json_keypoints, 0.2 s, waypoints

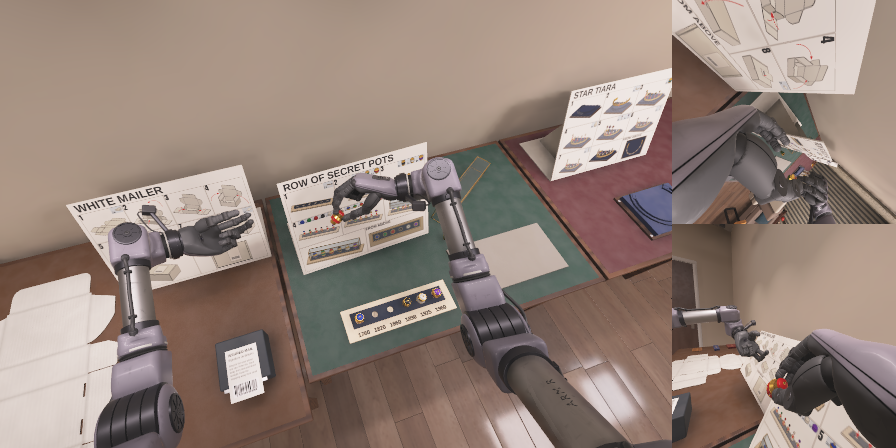R 585 -147 261, -16 72 -68, 69 57 44, 11, tips 15 34 124, 22 61 125, 5 60 125, -12 43 56, -28 41 51. L 642 84 266, 4 -96 27, -27 25 93, 50, tips 15 -14 124, 23 -79 125, 5 -79 126, -11 -41 66, -27 -38 59. Base. Head -17 60. Camera 224 -20 877, 47 -15 -87, -30 -96 0
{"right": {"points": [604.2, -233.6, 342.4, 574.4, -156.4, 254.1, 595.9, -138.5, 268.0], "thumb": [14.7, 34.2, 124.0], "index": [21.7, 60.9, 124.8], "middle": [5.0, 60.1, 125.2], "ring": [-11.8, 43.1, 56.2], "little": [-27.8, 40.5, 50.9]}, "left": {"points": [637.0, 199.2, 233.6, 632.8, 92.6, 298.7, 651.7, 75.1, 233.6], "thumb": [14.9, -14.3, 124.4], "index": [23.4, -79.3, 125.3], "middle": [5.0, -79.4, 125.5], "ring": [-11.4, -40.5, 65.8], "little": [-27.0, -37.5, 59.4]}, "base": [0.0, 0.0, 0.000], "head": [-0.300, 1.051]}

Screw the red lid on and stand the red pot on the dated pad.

{"right": {"points": [623.5, -209.4, 368.7, 606.2, -119.9, 290.0, 617.3, -108.9, 302.6], "thumb": [16.8, 49.0, 119.2], "index": [20.7, 53.0, 122.0], "middle": [5.0, 51.2, 121.2], "ring": [-11.7, 43.2, 56.1], "little": [-27.6, 39.6, 51.5]}, "left": {"points": [650.5, 168.4, 258.0, 646.3, 65.3, 328.4, 658.9, 43.8, 263.3], "thumb": [15.1, -15.1, 124.4], "index": [23.4, -78.6, 125.3], "middle": [5.0, -78.6, 125.5], "ring": [-11.6, -40.8, 65.2], "little": [-27.0, -37.6, 58.1]}, "base": [0.2, -0.5, 0.000]}
